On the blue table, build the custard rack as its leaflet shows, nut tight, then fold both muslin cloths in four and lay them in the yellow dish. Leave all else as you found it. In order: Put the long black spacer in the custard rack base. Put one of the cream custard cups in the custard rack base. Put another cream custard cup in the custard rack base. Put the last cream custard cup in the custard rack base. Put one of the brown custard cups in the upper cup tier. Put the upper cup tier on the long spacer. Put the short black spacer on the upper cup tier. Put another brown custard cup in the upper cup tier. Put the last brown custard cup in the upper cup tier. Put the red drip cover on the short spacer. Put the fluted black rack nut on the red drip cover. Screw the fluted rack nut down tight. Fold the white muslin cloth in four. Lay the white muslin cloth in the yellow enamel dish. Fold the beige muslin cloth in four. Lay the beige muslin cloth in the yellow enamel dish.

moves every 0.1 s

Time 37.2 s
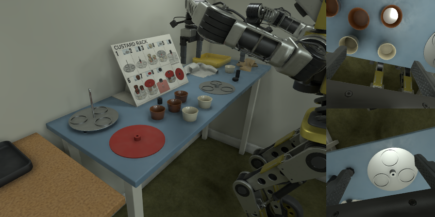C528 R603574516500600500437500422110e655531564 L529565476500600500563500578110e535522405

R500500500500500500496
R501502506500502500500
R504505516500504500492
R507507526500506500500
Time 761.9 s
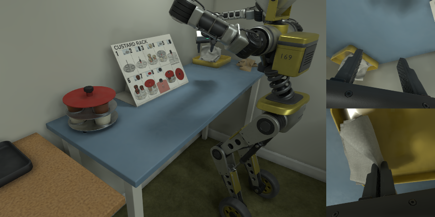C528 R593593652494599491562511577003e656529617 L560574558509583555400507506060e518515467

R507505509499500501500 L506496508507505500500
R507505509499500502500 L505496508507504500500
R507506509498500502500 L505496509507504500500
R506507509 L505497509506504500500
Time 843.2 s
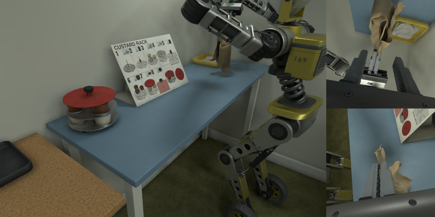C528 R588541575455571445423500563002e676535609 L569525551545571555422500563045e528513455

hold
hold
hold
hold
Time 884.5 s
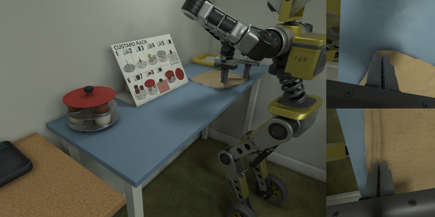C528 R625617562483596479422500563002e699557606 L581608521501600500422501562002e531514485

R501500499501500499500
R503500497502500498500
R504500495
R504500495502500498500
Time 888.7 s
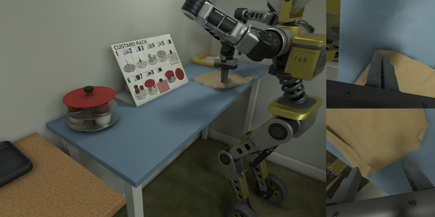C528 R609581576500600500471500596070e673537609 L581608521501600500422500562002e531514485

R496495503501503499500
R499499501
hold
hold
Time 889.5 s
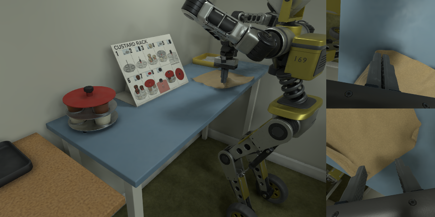C528 R607587582501600502482499598036e672539609 L581607521501600500422500562002e531514485

R493526519501510501500
R493527520501511501487
R493527520502511501500e501509501
R493525519502510500490e497506500
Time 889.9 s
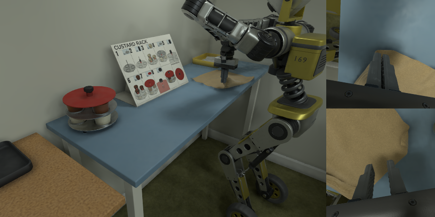C528 R604599591500600504498496600013e673544610 L581607521501600500422500562002e531514485

R494523517501509500500
R495520515501508501496
R496515512501506501500
R497510508501504500500
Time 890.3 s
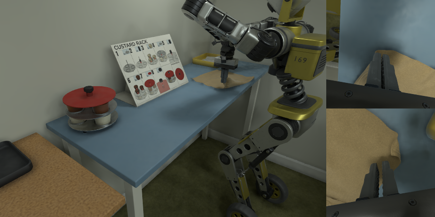C528 R602607597500600505509495599008e672547610 L581607521501600500422500562002e531514485

R498505503
hold
R500500500
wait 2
R500503501
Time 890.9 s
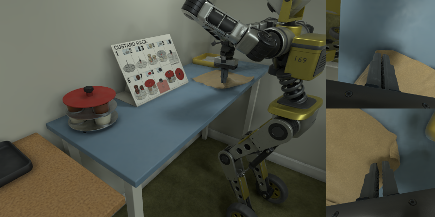C528 R602608597500600505510495599008e672548610 L581607521501600500422500562002e531514485

R500507501
R501511501
R501514501
R501513502
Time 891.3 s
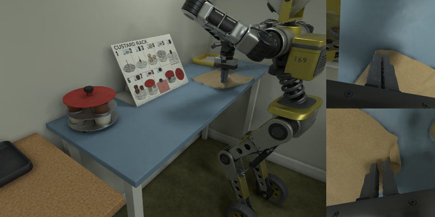C528 R602613598501600505510495599008e672550610 L581607521501600500422500562002e531514485

R500511502
R500508501
R500506500
hold
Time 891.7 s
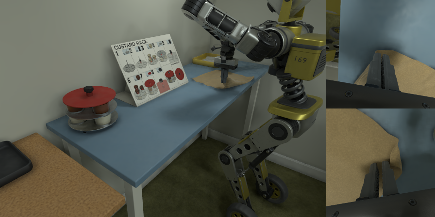C528 R602616598501600505510495599008e672552610 L581607521501600500422500562002e531514485

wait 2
R500500500
R500501500
R500502500
R500503500
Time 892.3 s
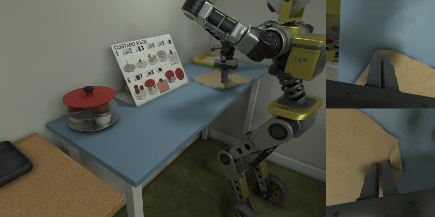C528 R602617598500600505510495599008e672552610 L581607521501600500422500562002e531514485

R500504500
R500504500
R500503500
R500503500
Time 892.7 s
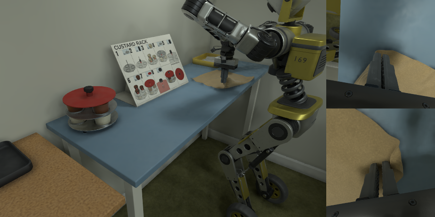C528 R602619598500600505510495599008e671553610 L581607521501600500422500562002e531514485

R500504500
R500500500
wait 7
R500501500
hold
hold
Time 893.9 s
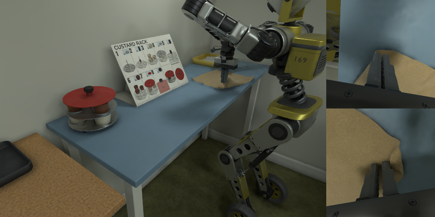C528 R602619598500600505510495599008e671553610 L581607521501600500422500562002e531514485

R497502501501499500500
R492501502501497500500
R488501503500496500500
R486501503500496500500
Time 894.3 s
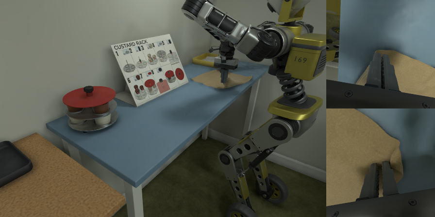C528 R599619599500600506506494600008e669553610 L581607521501600500422500562002e531514485

R486501502500495500500
R486501502500495500500
R486501502500495500500
R487501502500495500500
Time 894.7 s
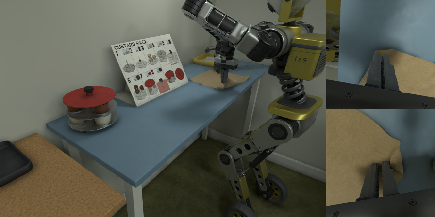C528 R592619600500600505498495600008e663553609 L581607521501600500422500562002e531514485

R486501502500495500500
R486501502500495501500
R486501501501495501500
R486502501501495500500
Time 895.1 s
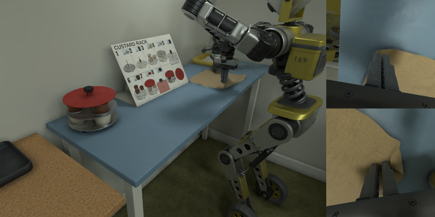C528 R586619600499600506490494599008e658553607 L581607521500600500422500562002e531514485

R486502501500495500500
R486502501500496500500
R490502501500497500500
R495502500
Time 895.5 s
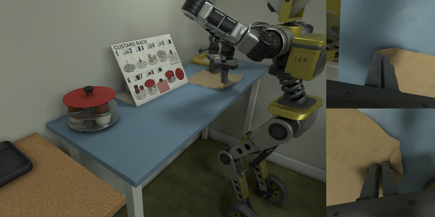C528 R582619601500600505485495599008e653554606 L581607521501600500422500562002e531514485

hold
hold
R500502500500500500506
R500502502
R500503503500500500506
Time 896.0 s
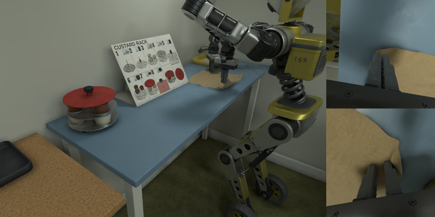C528 R581619601499600505484495599014e653554606 L581607521501600500422500562002e531514485

R499503504
R500503504501500500506
R500502504
R500503504500500500506
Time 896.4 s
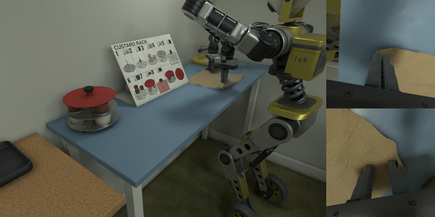C528 R581619602499600505484495599026e653554606 L581607521501600500422500562002e531514485

R500503505
R500502504501500500506
R500502505
R500503504501500500506
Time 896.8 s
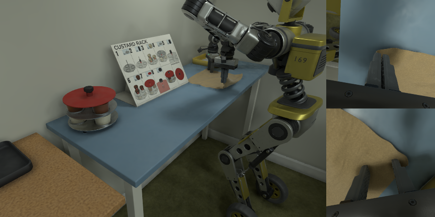C528 R581619604499600505484495599038e653554606 L581607521501600500422500562002e531514485

R499502505
R499503504500501500505
R500503504
R500502504501500500506
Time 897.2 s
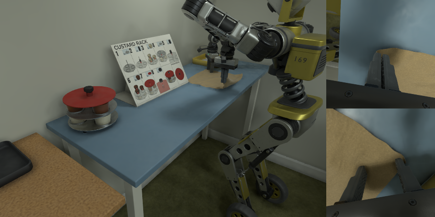C528 R581619605499600505485495599050e653554606 L581607521501600500422500562002e531514485

R500502505
R500503505501500500506
R499503505
R499503504
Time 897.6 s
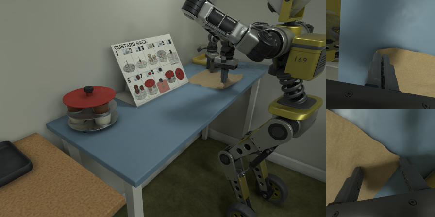C528 R580619607499600505484495599062e652554606 L581607521501600500422500562002e531514485

R500502503
hold
hold
R500499500500500500500
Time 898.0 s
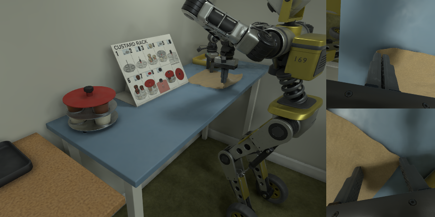C528 R580618607499600505484495599062e652554606 L581607521501600500422500562002e531514485

R501491499501499500500
R502482497502496500491
R508478491501491499500
R515479485499487499489
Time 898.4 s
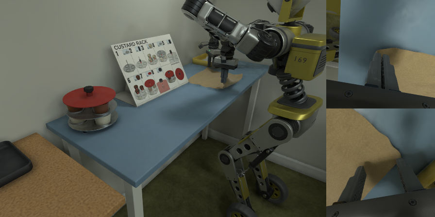C528 R583611604499600506475494597042e654551606 L581607521501600500422501562002e531514485

R520481481498484499500
R521482479497483498489
R522483479497482498500
R522483479497482498490
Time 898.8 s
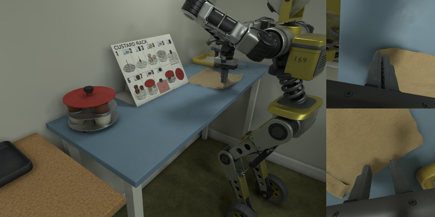C528 R591604596500600502453498588032e662547608 L581607521501600500422501562002e531514485

R522483479497483498500
R522484480498484498492
R519486482498485498500
R517488484498487498496
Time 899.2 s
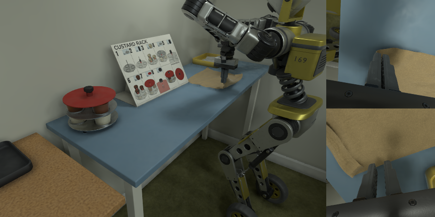C528 R601596586503600499431503572009e668544609 L581607521501600500422501562002e531514485

R513491488498490499500
R509493492498493499500
R504496496
hold
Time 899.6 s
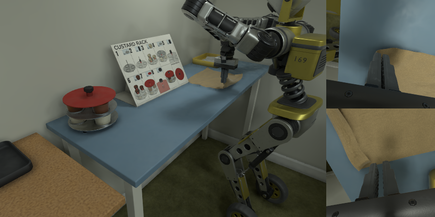C528 R604594583504600497425505566009e670543610 L581607521501600500422501562002e531514485

R500500500500500500500
hold
R500502500
R502506500
R504511500500499500500
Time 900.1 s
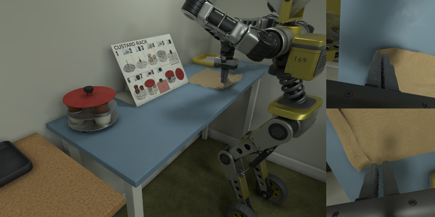C528 R605595583504600498425505566009e670544610 L581607521501600500422501562002e531514485

R506517501
R507521501500499500500
R508522500499498500500
R508521500
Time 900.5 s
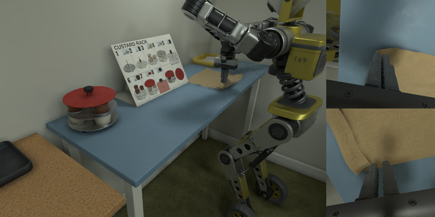C528 R608604583504600497423505564009e673548610 L581607521501600500422500562002e531514485

R508521501500499500500e506506500
R507522501500499500500
R505520501500499500500
R503517500
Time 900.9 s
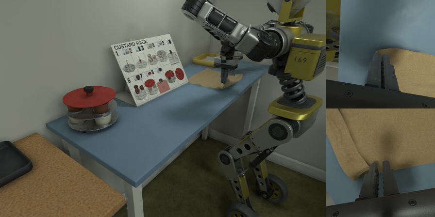C528 R611614584504600497422505563009e676551610 L581607521501600500422501562002e531514485

R501513500
R500509500
R500505500
hold
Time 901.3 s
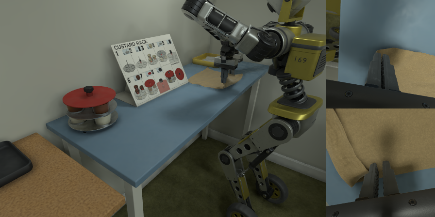C528 R611617584504600497422505563009e676553610 L581607521501600500422500562002e531514485

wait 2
R500500500
R500501500
R500503500
R500503500
R499503499
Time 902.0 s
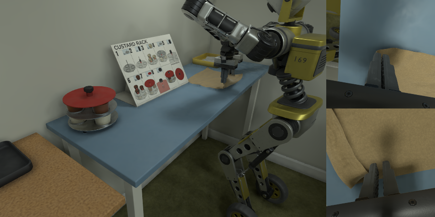C528 R611618584504600497422505563009e676554610 L581607521501600500422501562002e531514485

R499503499
R500503500
R500503500
R500503500
R501504500
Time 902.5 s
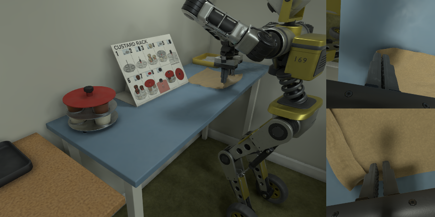C528 R611619583504600497422505563009e676554610 L581607521501600500422500562002e531514485

R500500500
hold
hold
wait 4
R501501500
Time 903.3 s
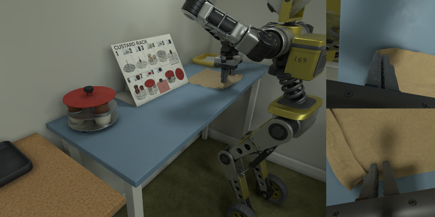C528 R611619583504600497422505563009e675554610 L581607521501600500422500562002e531514485

R501502500500500500505
R502502499
R503502498499500500506
R504501497
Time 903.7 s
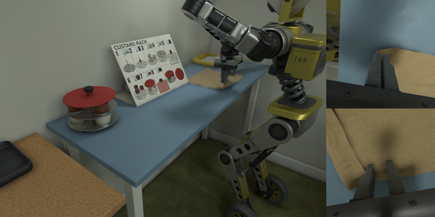C528 R611619583504600497422505563020e676554610 L581607521501600500422500562002e531514485

R504502497500500500506
R504502498
R503502498499500499507
R503502497499500499500
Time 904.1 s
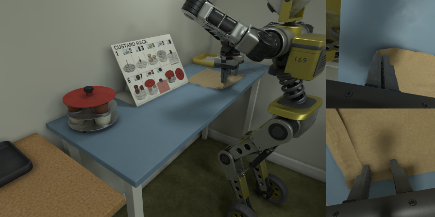C528 R612619582503600497422505562033e677554610 L581607521501600500422500562002e531514485

R504502497500500499506
R504502497
R504502498499500500506
R504502498
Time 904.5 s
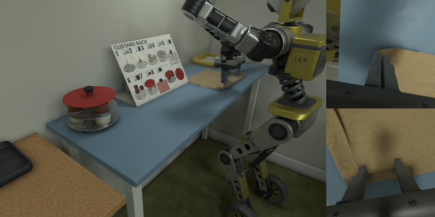C528 R614619581503600497422504562046e678554610 L581608521501600500422500562002e531514485

R504502498499500499506
R504502497
R504502497500500499506
R504502497
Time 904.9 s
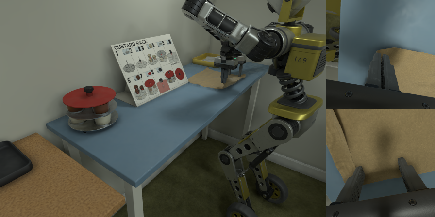C528 R615619580503600497422504562058e679554610 L581607521501600500422500562002e531514485

R503502498499500499506
R504502498
R504503498499500500507
R504503497
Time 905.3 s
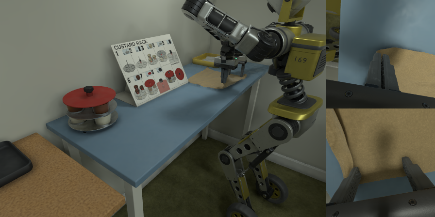C528 R616618579503600497422504562071e680554610 L581607521501600500422500562002e531514485

R504502497500500499506
R504502497
R504502498499500499506
R504502497
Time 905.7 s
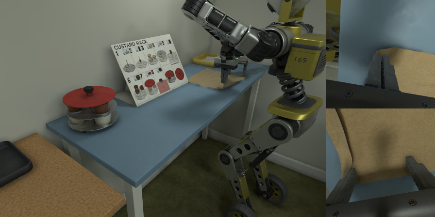C528 R617618578503600498422504562083e681554610 L581607521501600500422500562002e531514485

R504503497499500499506
R504502497
R504502497499500498506
R504502497
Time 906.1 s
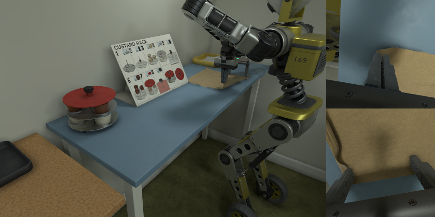C528 R618618577503600498422504562096e681555610 L581607521501600500422500562002e531514485

R504503497499501499506
R505502497
R505502498499500499506
R504502498
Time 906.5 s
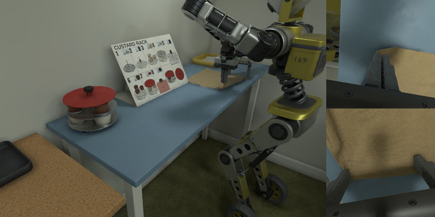C528 R620618576503600498422504563108e682555610 L581607521501600500422500562002e531514485

R503502498
hold
hold
hold
R502500499500499500497
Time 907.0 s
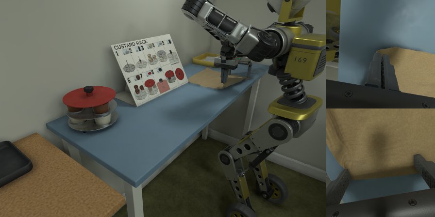C528 R620618576503600498422504563108e682555610 L581607521501600500422500562002e531514485

R503497498501498501496 L501501500
R502495498501498502500 L501502500
R502495498502497502493 L501502500
R503496497501493501500 L501502501500500501500
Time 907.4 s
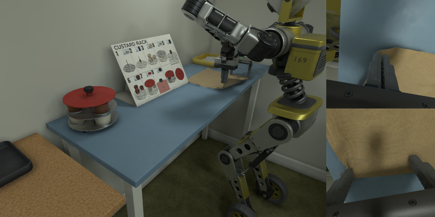C528 R621617575500600500420500560097e684554610 L581608521501600500422501562002e531514485

R504498496500488500493 L502502501
R504499494499486500500 L502502501
R504499493500486500493 L501503501
R505500494500486500500 L501503501
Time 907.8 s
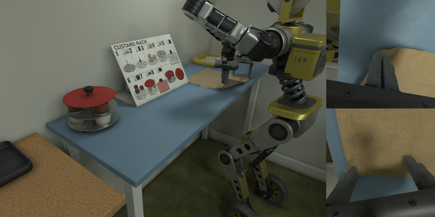C528 R623616573500600500411500545083e684554610 L582609521500600500422500562002e532514488

R505500494499486499493 L502502501
R504500493499487499500 L502502501
R504499493500487500492 L501502501
R505500494500486500500 L501502501
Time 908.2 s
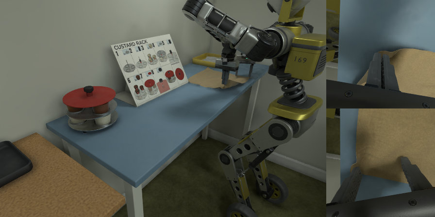C528 R625616570501600499403501526068e684554610 L582610521500600500422500562002e532515489

R505500494500486500494 L502502501
R504500493499486500500 L502503501
R504499493499486500492
R505500494500487500500 L501502500
